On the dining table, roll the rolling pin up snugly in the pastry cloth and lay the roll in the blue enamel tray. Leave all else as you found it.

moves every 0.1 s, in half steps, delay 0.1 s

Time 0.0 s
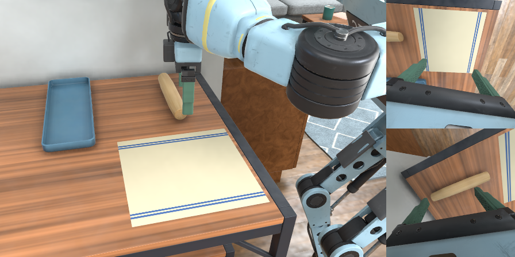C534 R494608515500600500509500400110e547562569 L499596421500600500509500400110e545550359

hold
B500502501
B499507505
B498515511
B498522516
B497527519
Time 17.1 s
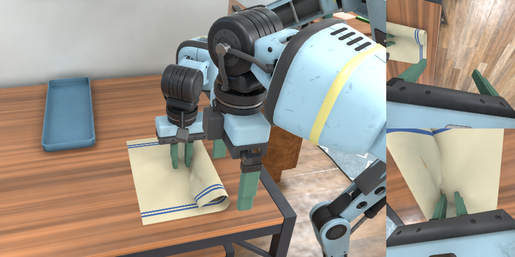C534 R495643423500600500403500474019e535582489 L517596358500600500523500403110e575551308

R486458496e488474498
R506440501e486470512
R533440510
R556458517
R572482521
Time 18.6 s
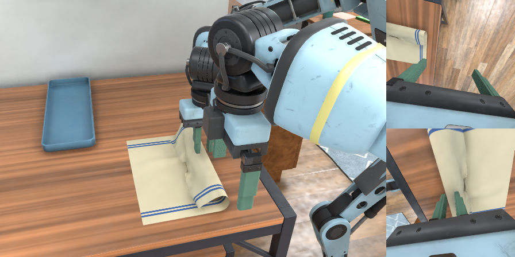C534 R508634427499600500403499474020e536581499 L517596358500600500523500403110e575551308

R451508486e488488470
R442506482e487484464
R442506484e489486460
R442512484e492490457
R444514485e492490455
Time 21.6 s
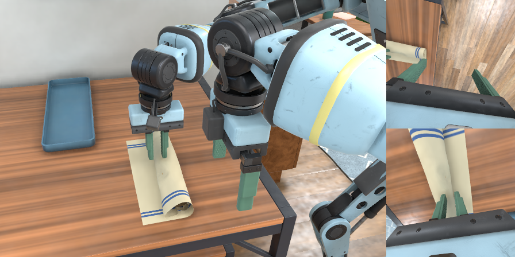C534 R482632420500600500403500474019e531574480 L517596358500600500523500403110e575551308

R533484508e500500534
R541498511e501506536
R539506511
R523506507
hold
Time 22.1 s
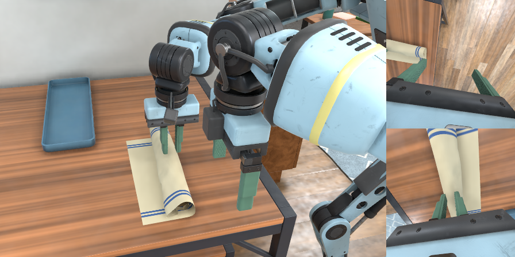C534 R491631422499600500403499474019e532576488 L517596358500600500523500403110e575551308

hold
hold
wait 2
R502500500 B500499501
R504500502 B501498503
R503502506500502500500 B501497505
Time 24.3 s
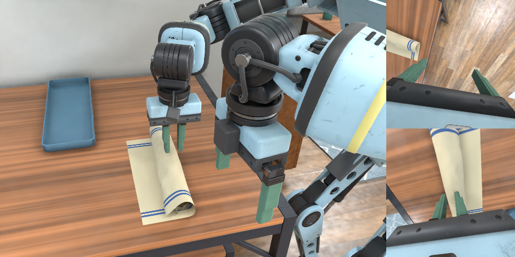C534 R491631422500600500403500475019e512580497 L521596351500600500541500409110e587551313

R515500522500510500500e501498524 B506484524
R517500522500510500500 B505484524
R517500522500508500500 B505484524
R518500520500508500500 B506485523
R516500520500510500500 B506485523
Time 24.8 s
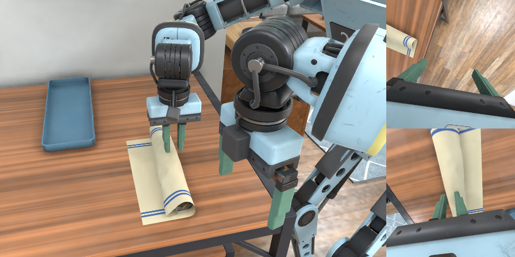C534 R491630423499600499403499474019e501580500 L523596348500600500549500413110e593551316

R516502518500510498500 B505485522
R516500520500508500500 B505486522
R516498520500508500500 B505487521
R514500516502508500500 B505487520
R512502516502508500500 B504487519
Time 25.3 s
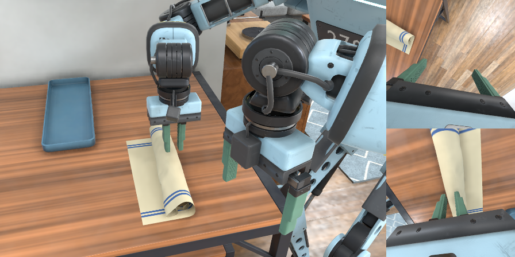C534 R491631423500600500403500474019e491581500 L525596345500600501556500417110e597551319

R512500516500506500500e506512515 B504489517
R512498514500506500500e515528512 B503490515
R511500511500506500500e521536509 B503491514
R509500511500504500500e521536507 B503491513
R507502511500504500500e520530505 B503493511
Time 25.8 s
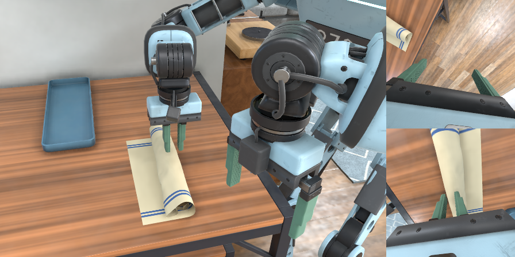C534 R491630423500600500403500474019e488588499 L527596343500600501561500421110e600551322

R505502507500504500500e516522502 B502494509
R505500505500504500500e512516502 B501495507
R503500504e508512501 B501497505
R501500504e506508501 B501498503
hold
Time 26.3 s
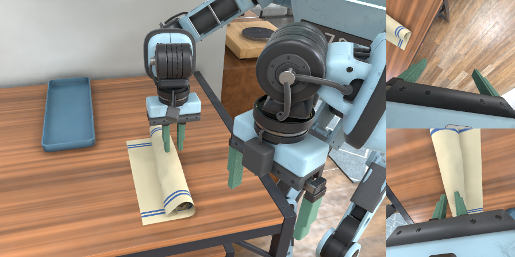C534 R491631423500600500403500474019e488592498 L527596343500600501563500422110e602551323

hold
hold
R504514499
R504526497
R499522496
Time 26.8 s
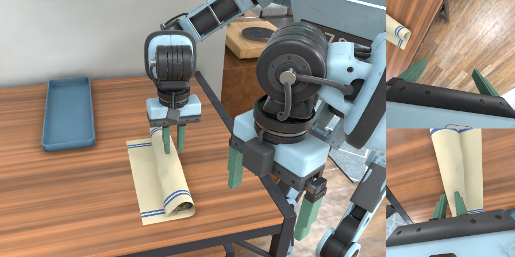C534 R492634423500600500403500474019e489594498 L527596343500600501563500422110e602551323

R487508494
R473506492
R459506489
R455506488
R455504488
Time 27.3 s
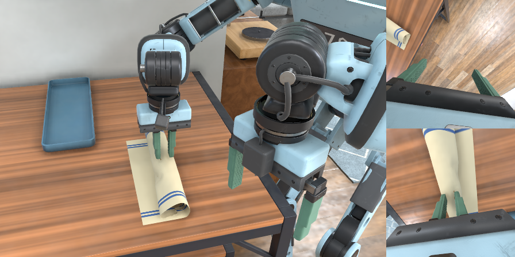C534 R484634420500600500403500474020e488592496 L527596343500600501563500422110e602551323

R453502488
R455506488
R463506491
R474504495
R486490496
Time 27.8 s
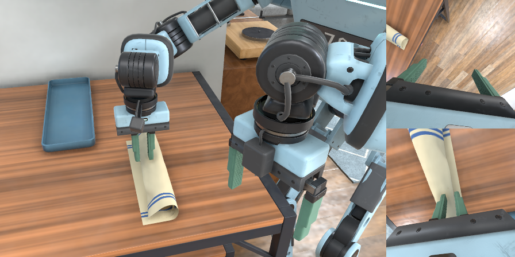C534 R474634418500600500403500474019e486590493 L527596343500600501563500422110e602551323

R498476500
R518474504e493490507
R535484511
R545496514
R543506512
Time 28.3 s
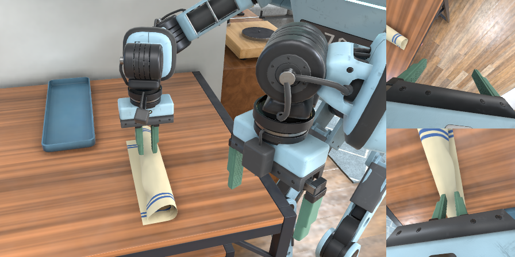C534 R480630419500600500403500474019e486590495 L527596343500600501563500422110e602551323

R525506507
R510502503
hold
hold
R498516498
R496530498
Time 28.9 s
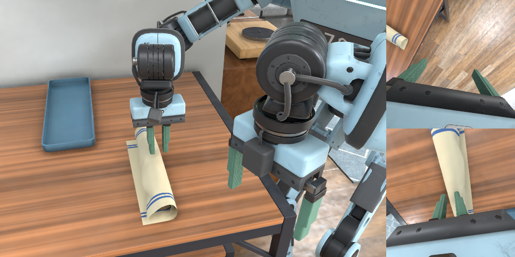C534 R483631420500600500403500474019e487591496 L527596343500600501563500422110e602551323

R490524499
R482508496
R471506492
R459508491
R455506488
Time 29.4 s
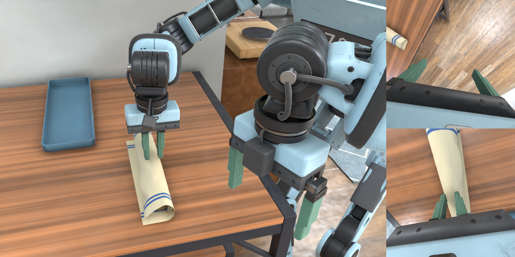C534 R478634419500600500403499474020e487591494 L527596343500600500563500422110e602551323

R455504488
R453504488
R455506488
R465508489
R477508493
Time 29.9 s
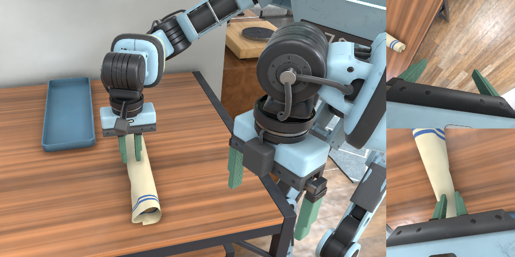C534 R466634415500600500403500474019e485588489 L527596343500600500563500422110e602551323

R488508496
R494504499
R498490500e494490503
R502474500500500500533
R512470504
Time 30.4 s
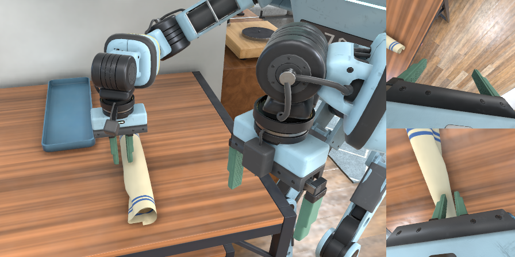C534 R463632415500600500403500474022e484586489 L527596343500600501563500422110e602551323

R525478507500500500540
R531484508500500500540
R527486508500500500527
R516490504
R506496501
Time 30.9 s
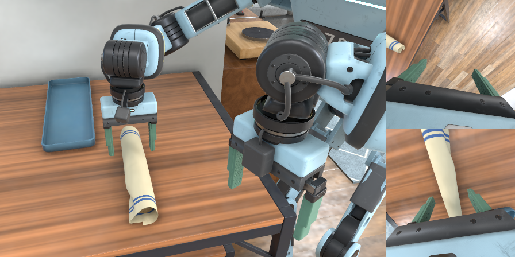C534 R470627417500600500403500474085e484586491 L527596343500600501563500422110e602551323

hold
hold
R500526500
R502550500500502500500
R502556500
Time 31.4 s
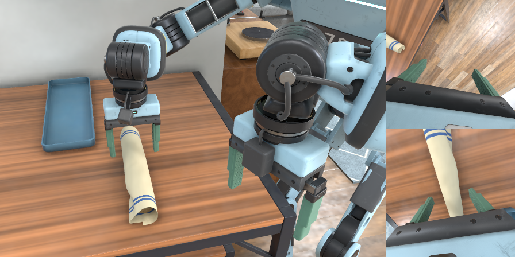C534 R470632417500600500403500475085e485588492 L527596343500600501563500422110e602551323

R500550500
R500546500
R500540500
R500528500e502504502
R500516500e500498502
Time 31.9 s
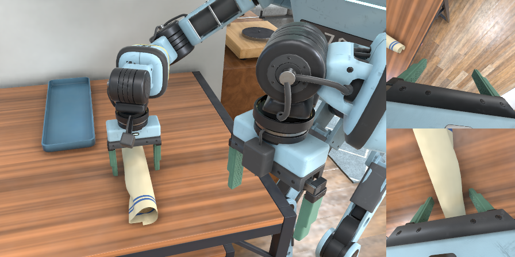C534 R470644417500600500403500475085e488592492 L527596343500600501563500422110e602551323

hold
hold
hold
R500500500500500500460
R500500500500500500460
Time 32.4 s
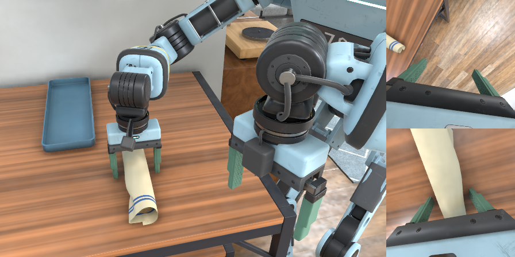C534 R470644417500600500403500475077e488592492 L527596343500600501563500422110e602551323

R500500500500500500460
R500500500500500500460
R500500500500500500490
R500500500500500500490
R500500500500500500490
R500500500500500500490
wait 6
R500468500
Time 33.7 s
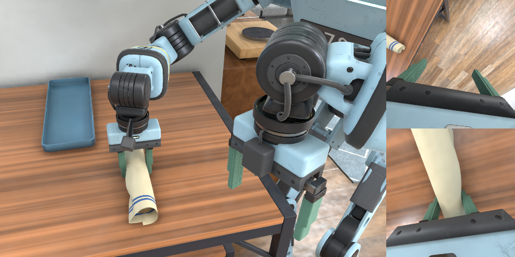C534 R470644417500600500403500475046e488592492 L527596343500600501563500422110e602551323

R500436500
R496422501
R493430511
R481442524
R467456538
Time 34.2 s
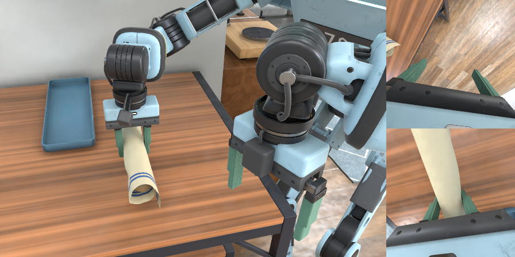C534 R468627419500600500403500475046e484586494 L527596343500600501563500422110e602551323

R450476556e486476547
R440490571e488476559
R433496578e492478561
R433498578e497478558
R433498578
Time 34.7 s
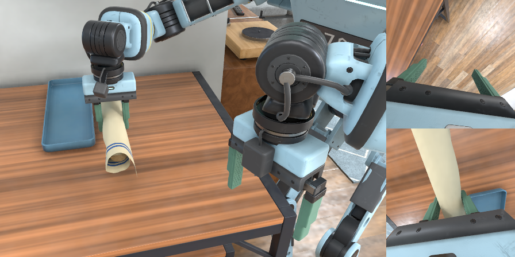C534 R452624438500600500403500475046e482580508 L527596343500600501563500422110e602551323

R433498578
R433498580502498500500
R433498578
R434498576
R433498578
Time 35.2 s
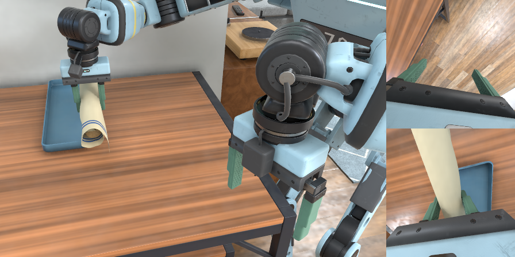C534 R434624459501600500403501474046e482575519 L527596343500600501563500422110e602551323

R433498578
R436500576e496478516
R438506571
R445512564
R452518556
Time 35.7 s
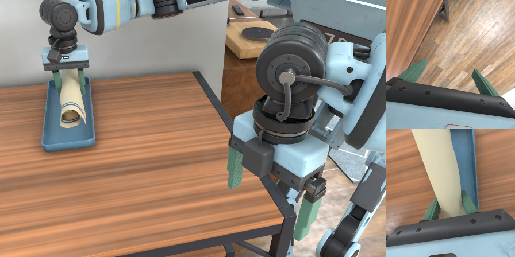C534 R417626479501600500403501474046e481571522 L527596343500600501563500422110e602551323

R457520549
R474514527
R493504509
hold
hold
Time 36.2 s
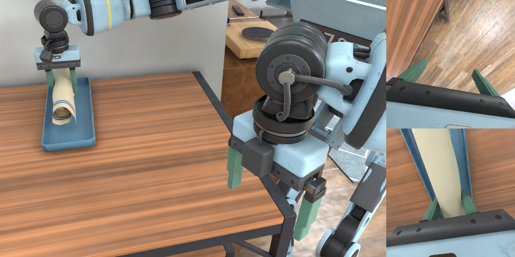C534 R411629486500600500403500474046e480571520 L527596343500600501563500422110e602551323

hold
hold
hold
hold
R488522496498498500500
R479542493
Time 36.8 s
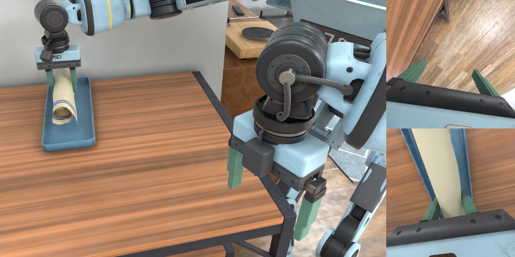C534 R410630486500600500404500474046e480571518 L527596343500600500563500422110e602551323

R487546494
R500538500500500502500
R515532506
R523524507
R522520505
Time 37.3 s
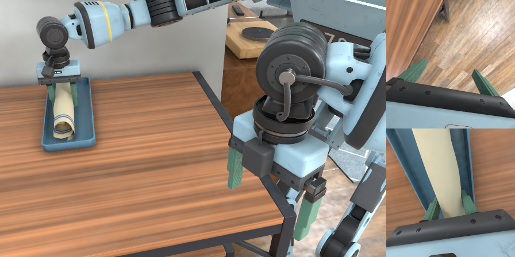C534 R411641486500600500404499473046e481576517 L527596343500600501563500422110e602551323

R514514502
R508508501
R502504500
hold
hold
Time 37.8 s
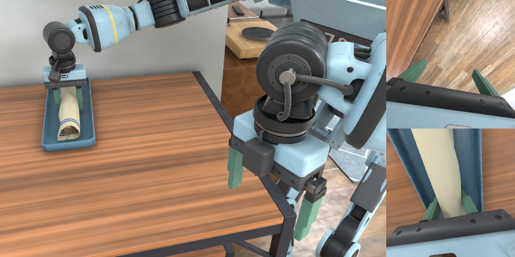C534 R413643486500600499404499473046e482577519 L527596343500600501563500422110e602551323

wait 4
R500498500
hold
hold
hold
R500500500500500500525
hold
hold
hold
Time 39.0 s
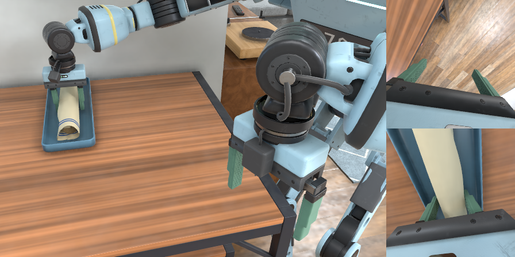C534 R413643486500600499404500473070e482577519 L527596343500600501563500422110e602551323

hold
R500486500
R500466500
R500440500
R502424498500500500505
